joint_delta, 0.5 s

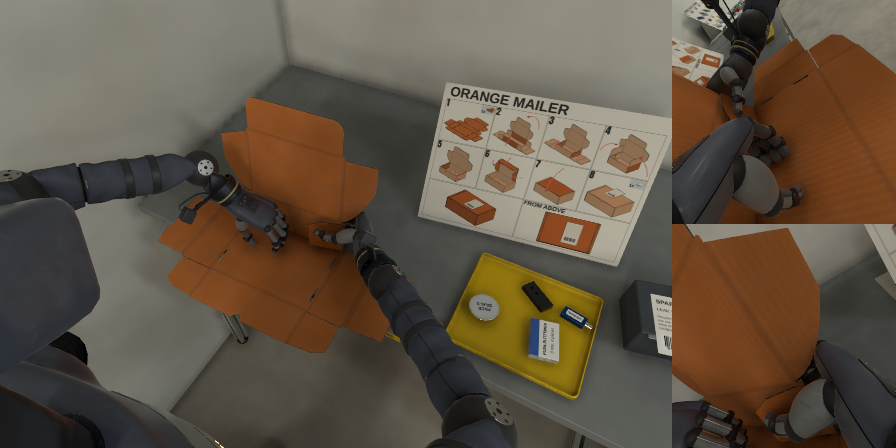R joints 48 10 -76 63 9 3 123, 604 160 918, -4 97 -25, 100 4 0, 42, tips 15 16 125, 21 76 125, 4 70 125, -12 72 122, -27 73 109. L joints 67 59 -89 85 116 -51 -68, 510 273 877, -2 0 -100, -22 97 0, 39, tips 15 -20 124, 21 -74 125, 4 -74 125, -13 -75 122, -28 -76 109. Torso joints 754. Base. Camera 111 -223 1675, 51 37 -78, 51 -86 -7

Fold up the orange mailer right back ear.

R510493492488503502504458t504542486i499476495m501490497r500495500l500495500 L488491495486500506490503t500498500i499495501m500495503r500500500l500501500 T499 B500500500
